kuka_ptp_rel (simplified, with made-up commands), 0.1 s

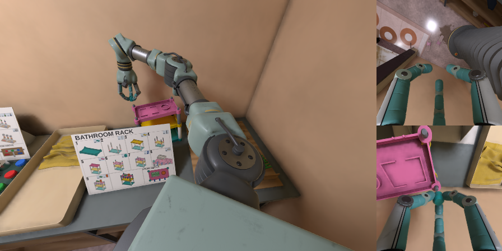R joints 98 55 -86 53 -128 115 134, 580 -523 313, 12 5 -99, 99 11 13, 18, tips 0 -18 146, 14 7 146, -15 8 146. L joints 110 73 -80 136 -114 133 -72, 300 324 361, 0 0 -100, 0 -100 0, 34, tips 0 25 146, 21 -12 147, -21 -13 147. Torso joints 488. Base. Head -67 43. Camera 59 -77 679, 29 -68 -68, -92 -39 0

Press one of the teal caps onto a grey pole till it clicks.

R: PTP_REL {A1 -0.34, A2 0.11, A3 0.13, A4 0.12, A5 0.11, A6 -0.33, A7 0.17}
R: GRIP(3.0)
